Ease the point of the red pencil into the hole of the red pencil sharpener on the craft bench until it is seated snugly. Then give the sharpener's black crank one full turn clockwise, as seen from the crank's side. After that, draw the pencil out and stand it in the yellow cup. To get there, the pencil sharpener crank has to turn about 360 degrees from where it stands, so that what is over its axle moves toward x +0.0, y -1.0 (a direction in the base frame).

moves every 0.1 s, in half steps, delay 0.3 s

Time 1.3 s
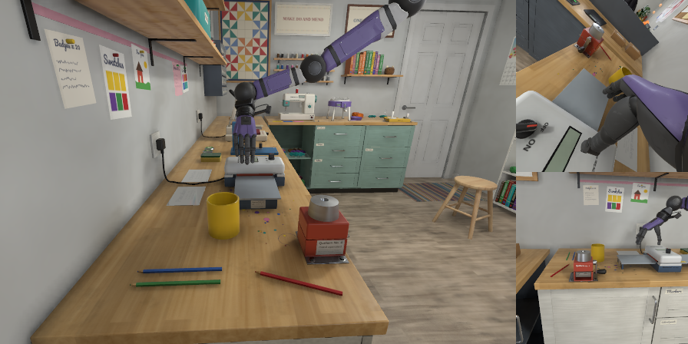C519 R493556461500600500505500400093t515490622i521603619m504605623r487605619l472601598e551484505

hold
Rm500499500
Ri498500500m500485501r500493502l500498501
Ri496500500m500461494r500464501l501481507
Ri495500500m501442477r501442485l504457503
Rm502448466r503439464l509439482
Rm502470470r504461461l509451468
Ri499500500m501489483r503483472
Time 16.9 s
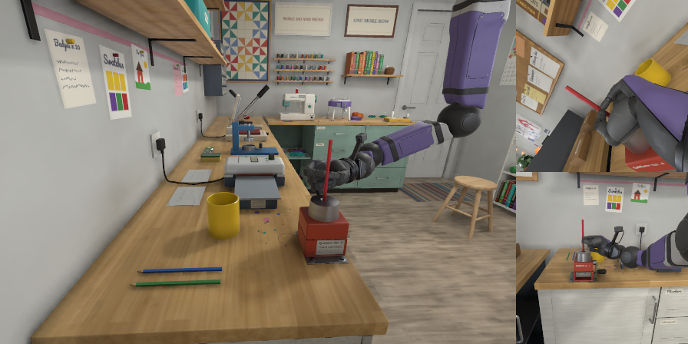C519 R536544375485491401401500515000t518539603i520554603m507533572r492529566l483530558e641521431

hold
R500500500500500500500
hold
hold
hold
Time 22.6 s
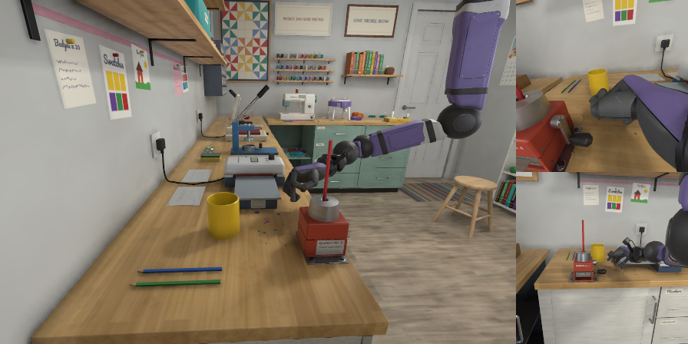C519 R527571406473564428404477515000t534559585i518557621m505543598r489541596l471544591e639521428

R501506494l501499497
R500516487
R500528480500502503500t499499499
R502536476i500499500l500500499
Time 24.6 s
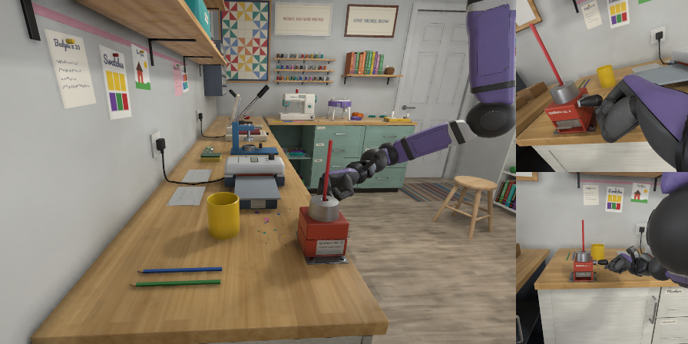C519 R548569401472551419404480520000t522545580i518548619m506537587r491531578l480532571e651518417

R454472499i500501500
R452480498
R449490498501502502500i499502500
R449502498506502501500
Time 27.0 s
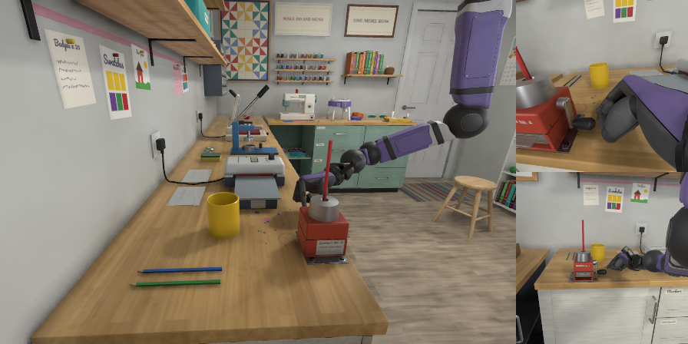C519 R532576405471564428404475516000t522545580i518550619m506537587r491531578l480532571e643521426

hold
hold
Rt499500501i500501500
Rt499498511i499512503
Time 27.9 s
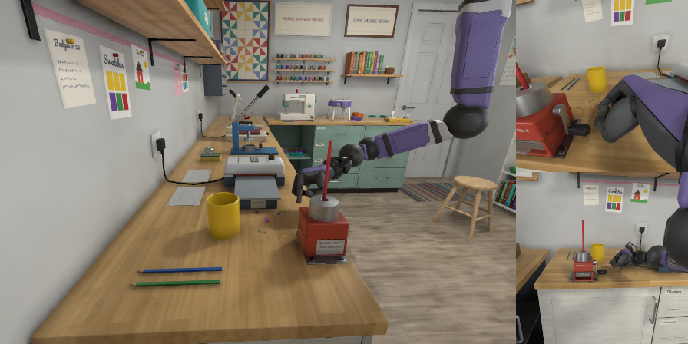C519 R532573408472564428404476516000t521543592i516562622m506537587r491531578l480532571e642521426

Rt499489500
hold
R499496498t500507500i500494502
R497486492494500499500t500512500i500489503
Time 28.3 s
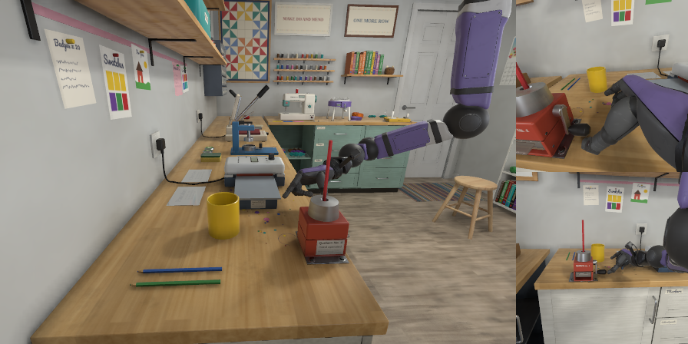C519 R532573408472564428404476516062t515492622i515603619m506537587r491531578l482532570e642521426

R497470482489498498500i500489503
R496446468479498498500t500508498i500490499
R500428456471498494500t500510490i500489489
R502418449467498492500t500511487i501487484
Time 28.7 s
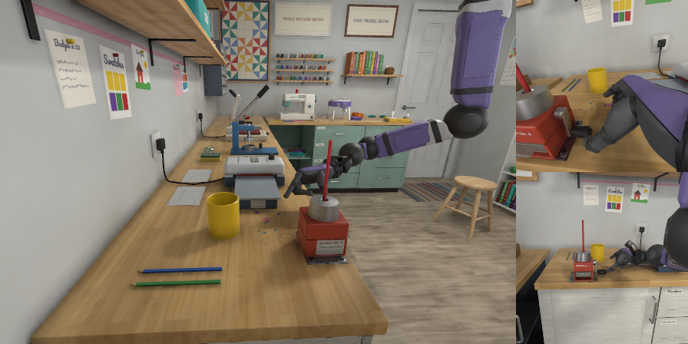C519 R532571407472562427404476517052t515499622i515596621m506537587r491531578l482533570e642521426

R506416448466496491500t501510487i501490486
R510414446466494491500t502511490i502490492
R514416448466494491500t502512494i502490498
R516420451467494489500t501512496i501490499
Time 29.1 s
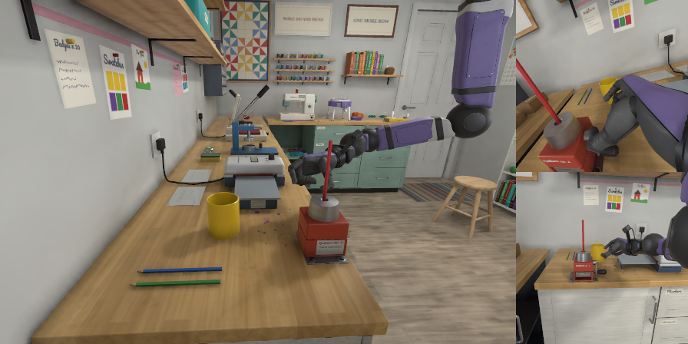C519 R532555397476547415403484519031t515512612i516580610m506537587r491531578l482533570e644520426

R519430459473492490500t500510499i500495500
R513450470481494491500t500503499i500495499
R507472482488496494500
R504488492t500499500
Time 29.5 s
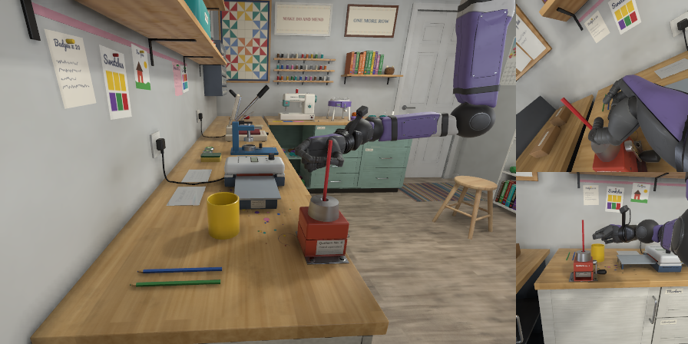C519 R535538386483528406402496517012t517526604i518569605m506537587r491531578l482533570e647520427

Rt500502500i500498500
Rt500503500
Rt500502499i500497499m500500499r500500499
R499500498t501500500i500499500
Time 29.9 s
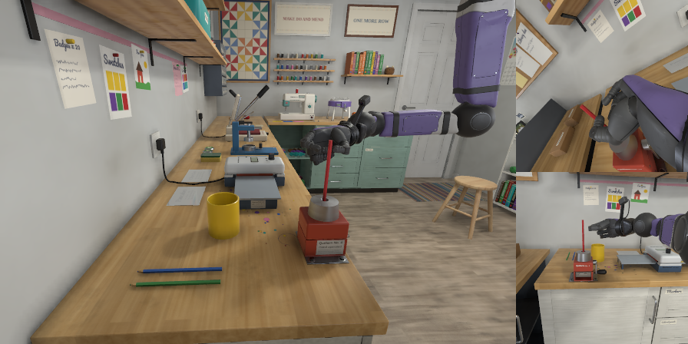C519 R537532383486521403401500514008t517528604i518566605m506537587r491531578l482533570e647520427

R499500496t501503499i501496498m500499498r500500498l501499499
R499498488t500501501i500501501m500500501r499500500l500500501
R501496477498500501500i500501500m500500501r500500501l500500501
R500494470r500500501
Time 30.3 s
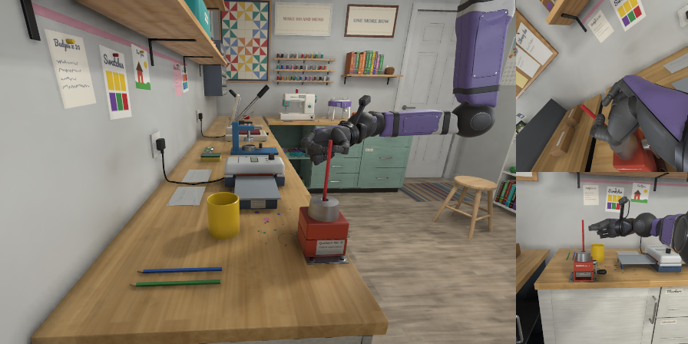C519 R537532382486521403401500514005t518530603i518564605m506536586r491531578l482533570e647520427

R499494468
R500496473500502500500
R500498480
R502498489
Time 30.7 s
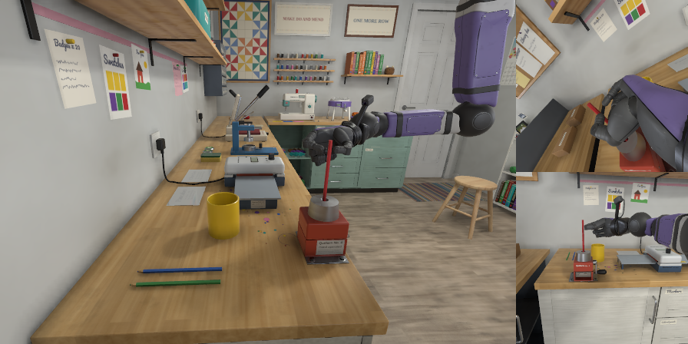C519 R537531378486521403401500514004t517531604i518564604m506536587r491531579l481532571e648520429

R499498496
hold
hold
Rt500503500i500498500
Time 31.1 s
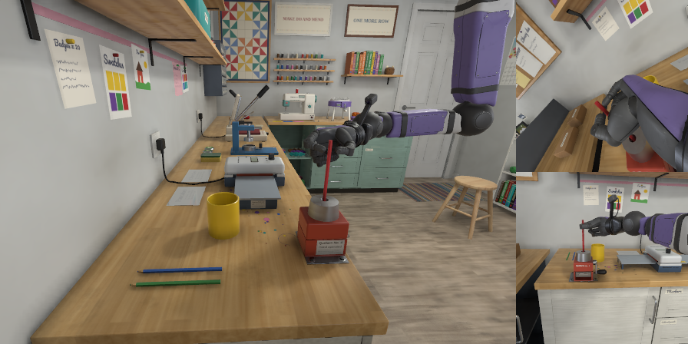C519 R537530374485521403401500515004t517531604i518564604m506536587r491531579l481532571e649520431

Rt500505500i500496500
Ri500496500
Ri500495499
Rt500502500i501495499
Ri501495499
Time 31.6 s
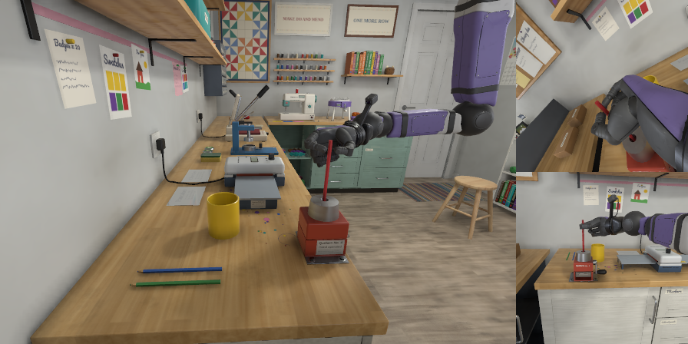C519 R537530374485521403401500515000t517534604i518562604m506536587r491531579l481532571e649519431

Rt500502500i501495499
Rt500500498i500499499m500500499r500500499l501500499
Rt500503497i500498498m500498496r500499496l502499497
Rt501503497l502499496
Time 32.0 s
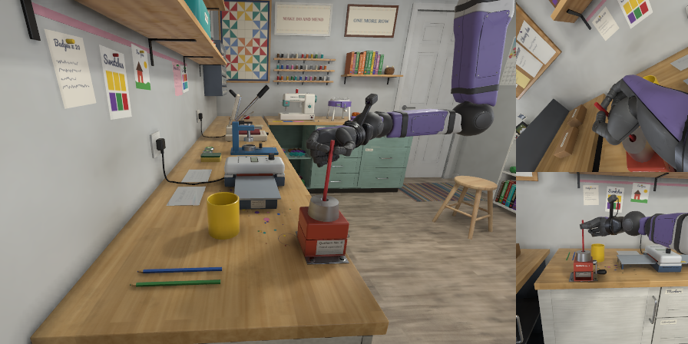C519 R537530374485521403401500515000t517536605i519556604m506536587r491531579l481532571e649519431

Rt501505498i501496498m500498496r500499496l502499496
Rm500498496r500499496l502499496
Rm500498496r500499496l501499496
Rm500499496r500499496l501500496
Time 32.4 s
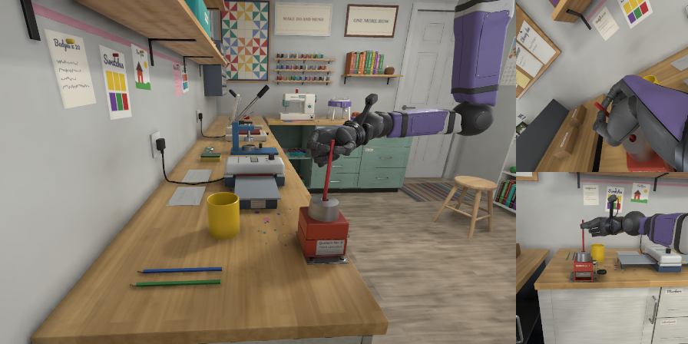C519 R537530374485521403401500515000t518538603i519556603m506535583r491531576l482531567e649519431

Rm500499496r500499496l501500497
Rm500499496r500499496l501500498
R500494500m500499496r500499496l500500498
R500488500
R500476500
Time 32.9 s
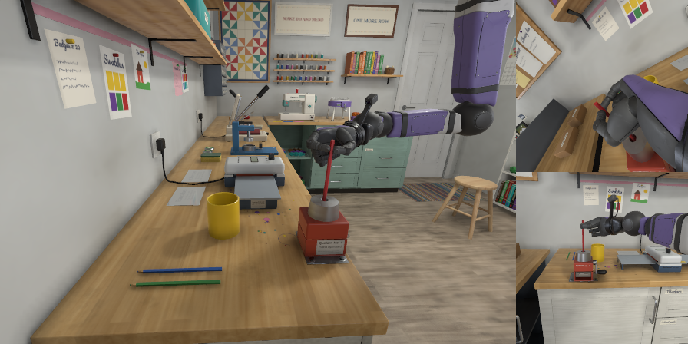C519 R537530374485521403401500515000t518538604i520555603m507533578r492529571l483530561e649519431

R500462500m500501498r500500497
R498446501
R496436501
R464448509503500498500
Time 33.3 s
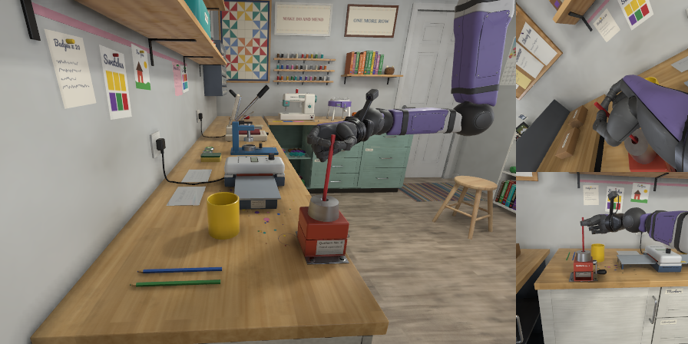C519 R537527374485521403401500515000t518538604i520555603m507532574r492528568l483530560e649519431

R424470521508500494500
R395488530508502494500
R394500531505504494500
R395510530501508494500
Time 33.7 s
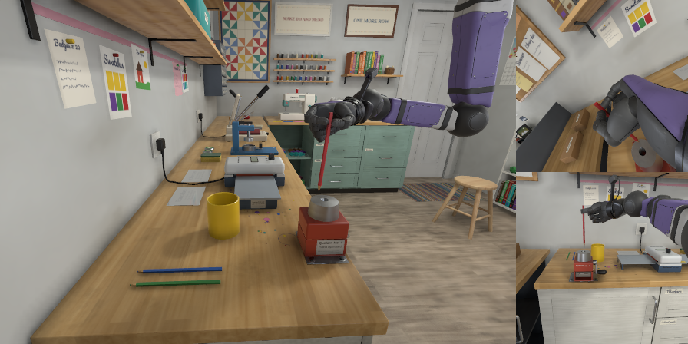C519 R532516375485522404401501515000t518538604i520555603m507533573r492528567l483530559e646520431

R393514527496510495500
R393518524496512495500
R393518524497512492500
R395518523498512491500
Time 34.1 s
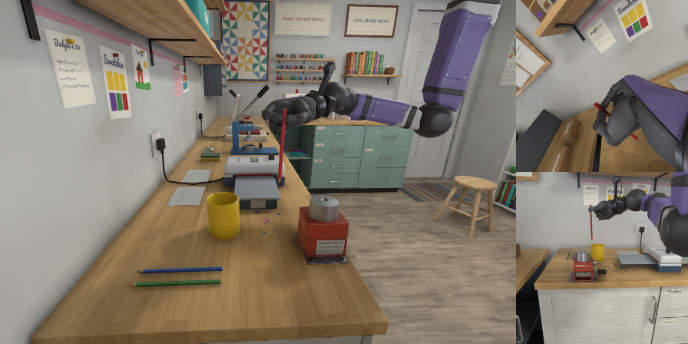C519 R510517381483525405402505519000t518538604i520555603m507533573r492528567l483530559e624521432

R394518521498514491500
R397516519500514493500
R404516518501514494500
R425514516500512497500
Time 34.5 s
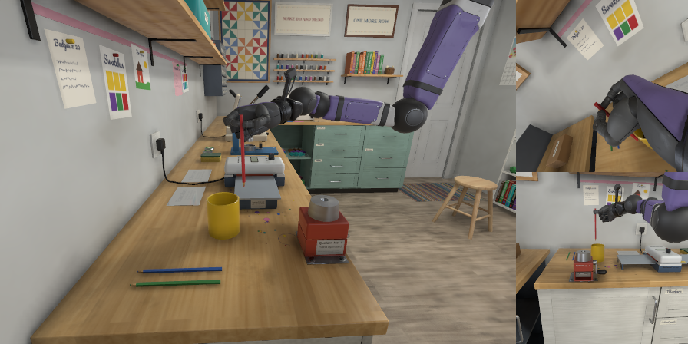C519 R488520387477524406404510526000t518538604i520555603m507533573r492528567l483530559e606518434

R450510510
R476506505500504500500
hold
hold
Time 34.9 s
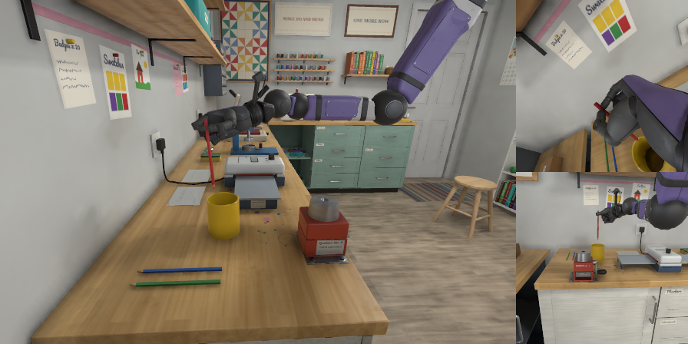C519 R469523390470524408407514534000t518538604i520555603m507533573r492528567l483530559e592513435

hold
R507508500498502491500
R513520500498504484500
R510544500
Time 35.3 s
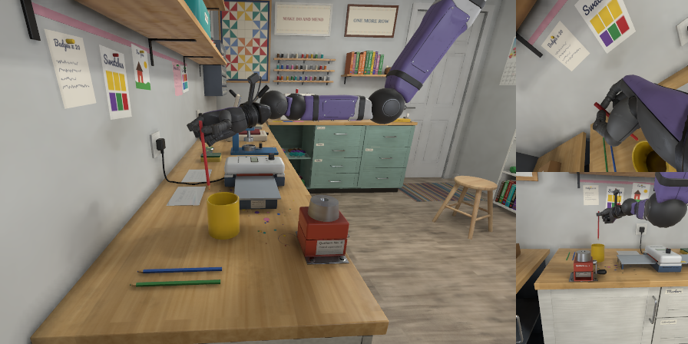C519 R467524391469524408407513535000t518538604i520555603m507533573r492528567l483530559e589512435

R504564499499502496500
R503576500
R501576502
R501570502
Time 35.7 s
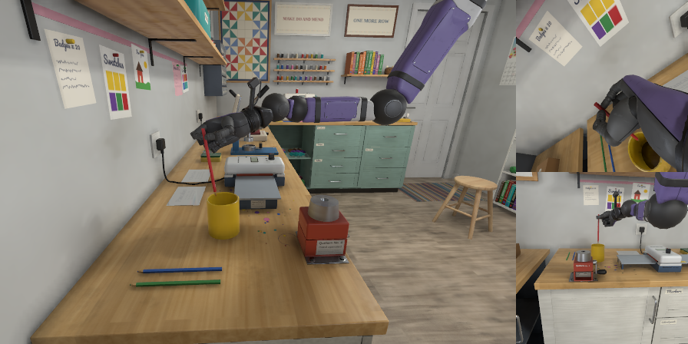C519 R469530391469525408409520536000t518538604i520555603m507533573r492528567l483530559e591513434

R500562500
R500546500
R500528500
R500514500
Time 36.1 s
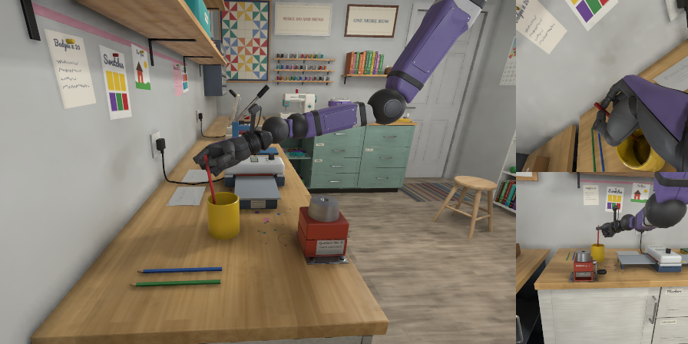C519 R469545391469525408409521537000t518538604i520555603m507533573r492528567l483530559e590512434

R500508500
R498504501
hold
hold
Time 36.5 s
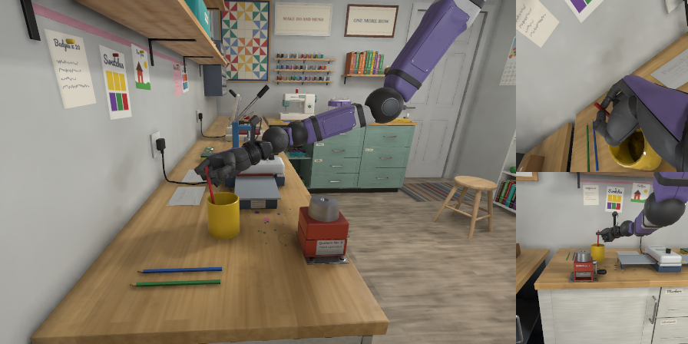C519 R469550391469525408409521537000t518538604i520555603m507533573r492528567l483530559e588512434

hold
Rt500502499i500498499r500500499
Rt500501500i500501500r500501500
Rt500498500r499500500
Rt500497500i500502501r500500499
Rt500496500i500503501r500500499
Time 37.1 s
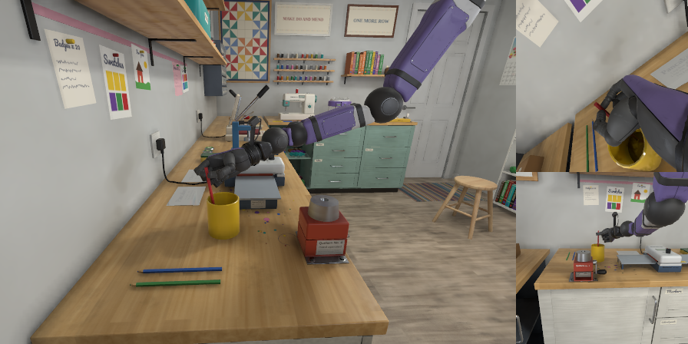C519 R469551391469525408409521537000t518538604i520555603m507533573r492528567l483530559e588511434

Rt500492500i499509502m500500504r500500502l500500502
Rt499486502i498516501m500502508r500501506
Rt498487503i497517501m500502510r499501506l500501508
Rt499490502i498512500m500503508r499502507l500501508
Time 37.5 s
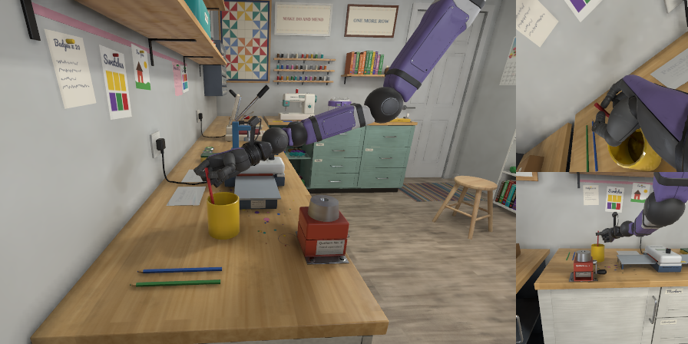C519 R469551391469525408409521537000t518535604i520558604m507533573r492529567l483530559e588511434

Rm500502506l500502507
Rr500501503l500502505
Rm500501502l500501502
Rm500500501l500501502
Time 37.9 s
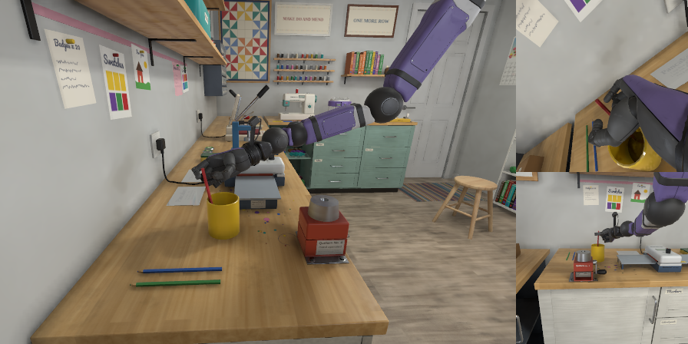C519 R469551391469525408409521537020t516520607i517576605m507535583r491530574l483531566e588511434

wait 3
R502498506l500500501
R506492515
R513482535
R520468555
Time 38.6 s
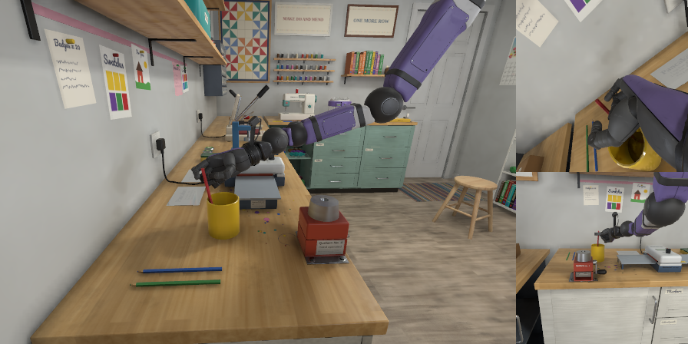C519 R469551391469525408409521537024t517518607i517578605m507536586r491531578l482532570e588511434

R524462569
R525460574500498500500
R522466563
R516474545
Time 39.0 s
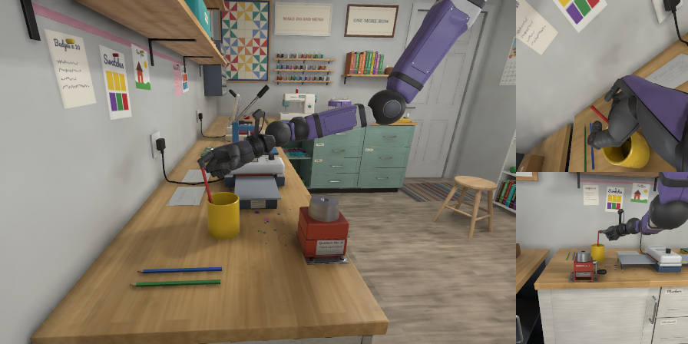C519 R472546399468525409409521537024t517518607i517578605m507536586r491531578l482532570e592513436

R509484523
hold
hold
hold
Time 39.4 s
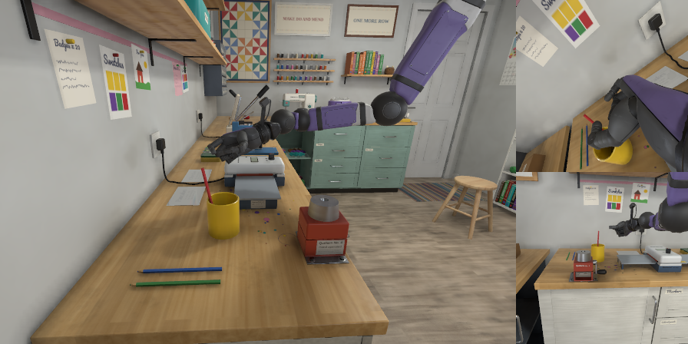C519 R477540411469525408409521536024t517518607i517578605m507536586r491531578l482532570e596514441

R500500500
hold
hold
hold
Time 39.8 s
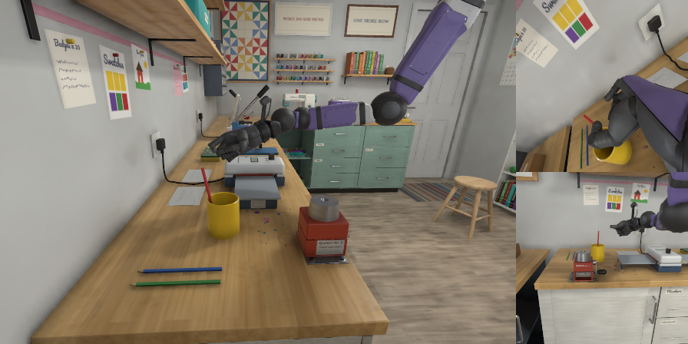C519 R477539411469525408409521536024t517518607i517578605m507536586r491531578l482532570e596514442

hold
hold
hold
hold
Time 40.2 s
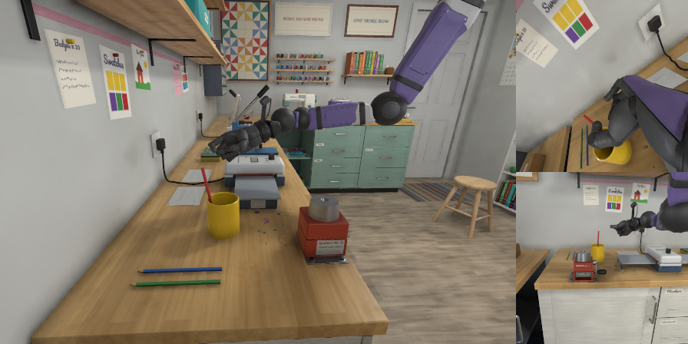C519 R477539411469525408409521536024t517518607i517578605m507536586r491531578l482532570e596514442

done
